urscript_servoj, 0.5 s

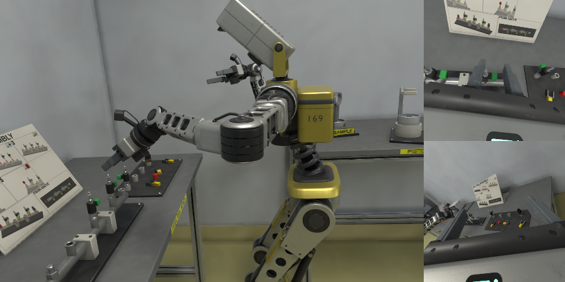R joints 13 41 51 134 -79 82 13, 351 -305 348, 77 63 -7, 58 -74 -34, 110. L joints 88 86 -86 124 -129 52 51, 499 363 178, 81 1 -58, 1 -100 -1, 34. Torso joints 386. Base. Camera -28 1153 472, 26 -93 -27, -96 -25 -7
servoj([0.2247, 0.7188, 0.8825, 2.3363, -1.3818, 1.4229, 0.2214]) # right
rq_move(0) # right
servoj([1.5298, 1.5076, -1.4970, 2.1576, -2.2503, 0.9013, 0.8923]) # left
rq_move(177) # left
set_torso([0.386])
set_base([0.000, 0.000, 0.0000])

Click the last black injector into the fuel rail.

servoj([0.2243, 0.7185, 0.8831, 2.3356, -1.3809, 1.4230, 0.2204]) # right
servoj([1.5673, 0.9922, -1.5743, 2.1465, -2.5319, 1.5594, 1.5604]) # left
set_base([0.000, 0.000, 0.0003])
